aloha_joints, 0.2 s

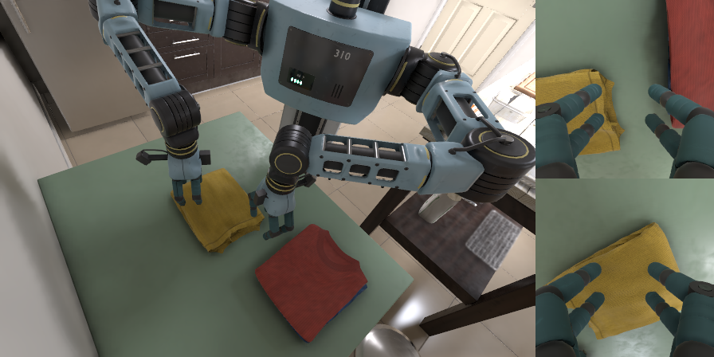R joints 108 51 -118 116 -84 72 31, 421 -185 75, -2 4 -100, -87 -50 0, 47, tips 19 -32 131, 19 32 131, -19 32 131, -19 -31 131. L joints 93 22 -100 104 -92 79 131, 419 13 75, 4 -3 -100, 65 76 1, 47, tips 19 32 131, 19 -31 131, -19 -31 131, -19 32 131. Torso joints 649. Base. Camera 739 58 596, -64 -13 -76, -36 92 14
[1.622, 0.386, -1.747, 1.816, -1.605, 1.370, 2.295, 0.42, 0.019, 0.032, 0.131, 0.019, -0.031, 0.131, -0.019, -0.031, 0.131, -0.019, 0.032, 0.131, 1.885, 0.893, -2.055, 2.020, -1.462, 1.252, 0.534, 0.42, 0.019, -0.032, 0.131, 0.019, 0.032, 0.131, -0.019, 0.032, 0.131, -0.019, -0.031, 0.131, 0.649, 0.000, 0.000, 0.000]

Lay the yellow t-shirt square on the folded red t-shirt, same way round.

[1.615, 0.364, -1.748, 1.850, -1.620, 1.364, 2.431, 0.43, 0.019, 0.032, 0.131, 0.019, -0.032, 0.131, -0.019, -0.032, 0.131, -0.019, 0.032, 0.131, 1.849, 0.799, -2.026, 1.920, -1.434, 1.254, 0.334, 0.42, 0.019, -0.032, 0.131, 0.019, 0.032, 0.131, -0.019, 0.032, 0.131, -0.019, -0.032, 0.131, 0.648, 0.000, 0.000, 0.000]
